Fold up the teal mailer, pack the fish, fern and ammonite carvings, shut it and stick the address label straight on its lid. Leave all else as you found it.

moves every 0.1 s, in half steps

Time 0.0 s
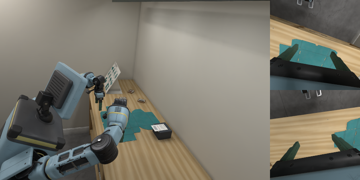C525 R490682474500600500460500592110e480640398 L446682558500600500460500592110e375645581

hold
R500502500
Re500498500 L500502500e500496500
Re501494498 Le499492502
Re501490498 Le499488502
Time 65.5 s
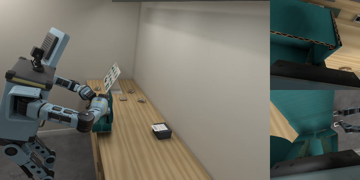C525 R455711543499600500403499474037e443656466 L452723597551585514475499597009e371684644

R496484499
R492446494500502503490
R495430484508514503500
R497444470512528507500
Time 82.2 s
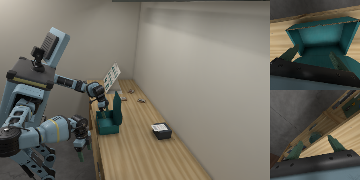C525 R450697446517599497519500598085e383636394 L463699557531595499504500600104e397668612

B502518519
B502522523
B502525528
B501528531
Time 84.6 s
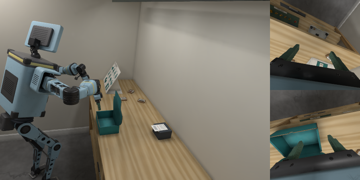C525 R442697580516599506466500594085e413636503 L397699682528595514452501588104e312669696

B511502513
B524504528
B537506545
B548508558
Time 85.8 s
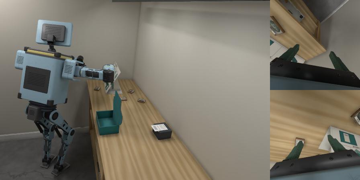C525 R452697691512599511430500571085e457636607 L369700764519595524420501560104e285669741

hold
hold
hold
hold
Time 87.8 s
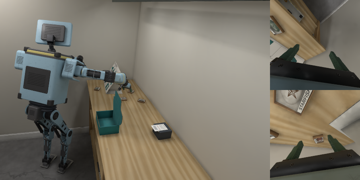C525 R500712711526581552411499546085e459640615 L368699765519595525420500560104e284669742

R557516591
R555514595
R551514589e502540606
R533510556
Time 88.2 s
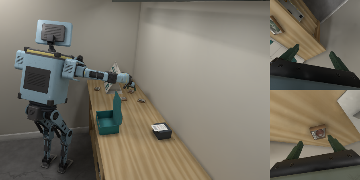C525 R512716730526581552411499545085e461650636 L368699765519595525420500560104e284669742

R513500521
hold
R500498500
hold
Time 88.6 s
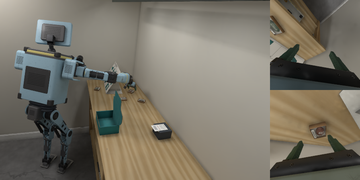C525 R514716732527581552411500546085e461650639 L368699765519595525420500560104e284668742

hold
hold
R493510524
R488522543500498500500
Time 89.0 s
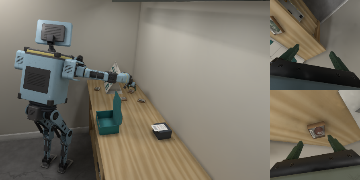C525 R513717736527581553411500545085e461651641 L368699764519595525420500560104e284668742

R488532535
R497534512
R500534500
R500528498500500500486
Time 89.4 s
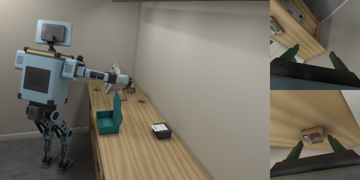C525 R512724739526581553411500545085e460655646 L368699765519595525420500560104e284669742

R500518500
R500510500
hold
hold
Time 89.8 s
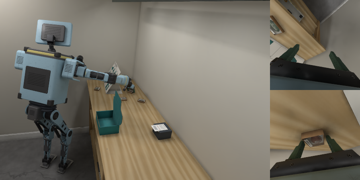C525 R512726738526581553411500545070e460656647 L368699765519595525420500560104e284668742

R500500500500500500480
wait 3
R500500500500500500495
hold
R500494498
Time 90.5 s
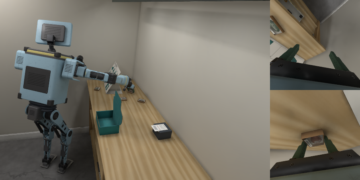C525 R512726738526581553411500545057e460656647 L368699765519595525420500560104e284669742

R499472488
R496448472
R481448443
R464464420
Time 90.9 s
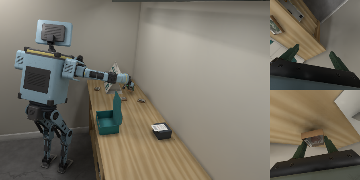C525 R509717730527581553411500545057e461651637 L368699765519595525420500560104e284668742

R455476407
R451478405
R447478407
R443478415498500502500e479456413
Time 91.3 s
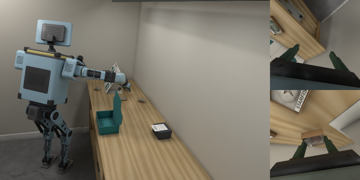C525 R500713712527581553411500545057e459640616 L368699765519595525420500560104e284669742

R432476428492506508500e478468429
R419474441483514513500e481474449
R408470455477518517500e488480471
R400470464473522519500e495490488
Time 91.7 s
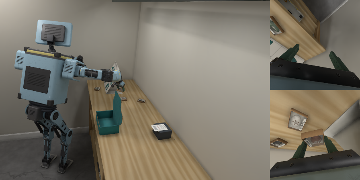C525 R481706698524589539416498554057e455634604 L368699765519595525420500560104e284669742

R397464470473524519500e500496500
R395466470473522521500e504502508
R395464470473522521500
R401466471475522519500
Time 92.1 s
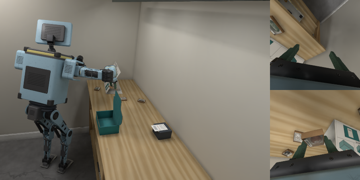C525 R459698691516597518426500568057e456634604 L368699765519595525420500560104e284668741

R437478483483514513500
R476494495
hold
hold
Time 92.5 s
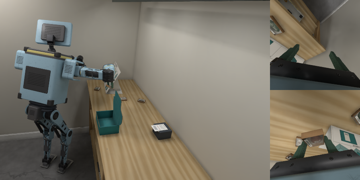C525 R454696690512599512429500571057e456634606 L368699765519595525420500560104e284668741

hold
hold
R498500502
L498500502
R498500502
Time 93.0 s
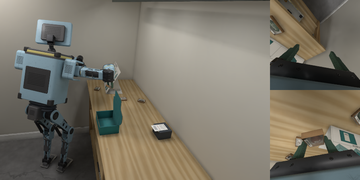C525 R453696690512599512429500571057e456635607 L367699765519595525420500560104e284668742

hold
hold
hold
B496500496
B487499486
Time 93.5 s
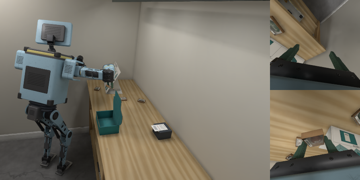C525 R453697689512599512430500571057e456635606 L368699764519595524420500560104e284668741

B473498470
B459498455
B448498444
B442498437
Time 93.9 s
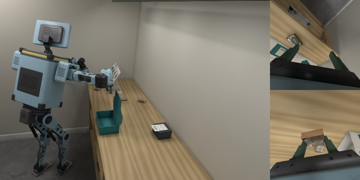C525 R455697650514599510440500580057e447635574 L381699737522595521430500571104e293668729

B440498434
B441499435
B445499440
B454498449
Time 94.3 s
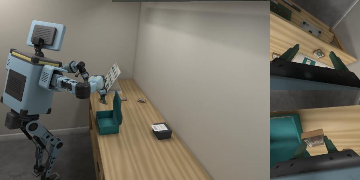C525 R448696605515598508455500589057e425635525 L390699703525595518443500582104e304668707

B465498462
B479499477
B493499491
B501497495
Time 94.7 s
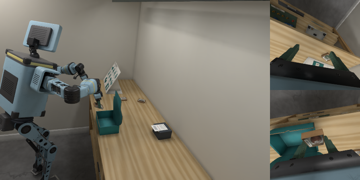C525 R442696584516598507462500592057e413635506 L392699686527595516449500586104e307668697

L504504505 B502493491
B501488484
B500483478
B499478472
